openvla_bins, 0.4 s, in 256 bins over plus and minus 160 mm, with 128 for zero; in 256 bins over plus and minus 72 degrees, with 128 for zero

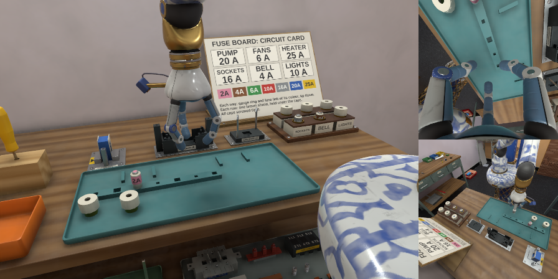R -38 -3 592, 4 91 41, 59 -36 73, 47, tips 0 -32 147, 27 16 147, -27 16 146. Base. Camera 371, -4 -90 -43

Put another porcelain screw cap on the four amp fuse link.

64 154 95 127 97 114 85 128 128 128 128 128 128 128 128 128 128 128 128
